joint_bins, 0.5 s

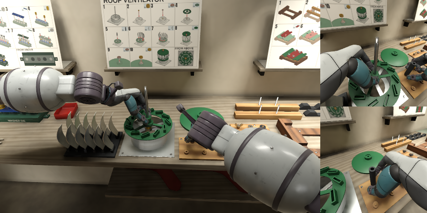R joints 115 53 -87 117 -139 62 -70, 796 -117 39, 22 49 -84, 91 -41 0, 22, tips 22 28 153, 23 88 155, 9 54 93. L joints 122 53 -88 119 52 -56 98, 763 68 99, 11 -52 -85, -99 -17 -2, 9, tips 23 -37 153, 23 -77 155, 8 -56 78. Torso joints 307. Base. Camera 196 -264 574, 75 36 -55, 41 -91 -3

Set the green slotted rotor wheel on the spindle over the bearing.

128 128 128 128 128 128 128 33 128 132 128 128 125 128 128 128 128 128 128 128 128 128 128 128 16 126 147 134 125 110 134 128 128 128 128 128 128 128
